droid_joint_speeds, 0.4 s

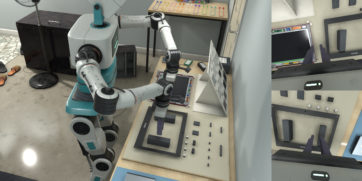R joints 95 67 -107 114 -92 78 -123, 404 -309 83, 0 2 -100, -17 -99 -2, 27. L joints 95 6 -107 83 -82 74 -115, 454 -25 83, 0 -2 -100, -17 -98 2, 27. Torso joints 390. Base. Camera 359 -1287 1003, -6 81 -58, 100 9 1

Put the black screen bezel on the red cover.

[-0.07, 0.43, 0.00, -0.13, -0.07, -0.01, -0.55, 0.79, -0.10, -0.44, 0.01, -0.40, 0.00, 0.05, 0.06, 0.79, 0.000, 0.000, 0.000, 0.000]
